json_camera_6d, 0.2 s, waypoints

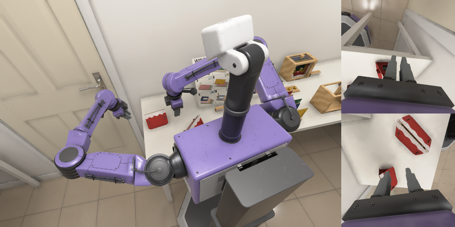R 25 -17 904, 6 53 84, 31 80 -52, 40. L -242 13 1019, 33 41 85, -29 -81 50, 14. Base. Camera 829, -11 -66 -74
{"right": {"position": [0.025, -0.017, 0.904], "rotation": [0.950, -0.289, 0.119, 0.308, 0.795, -0.522], "gripper": 0.040}, "left": {"position": [-0.242, 0.013, 1.019], "rotation": [-0.900, 0.411, 0.147, -0.290, -0.815, 0.502], "gripper": 0.014}, "base": [0.000, 0.000, 0.000]}

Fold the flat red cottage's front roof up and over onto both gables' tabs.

{"done": true}
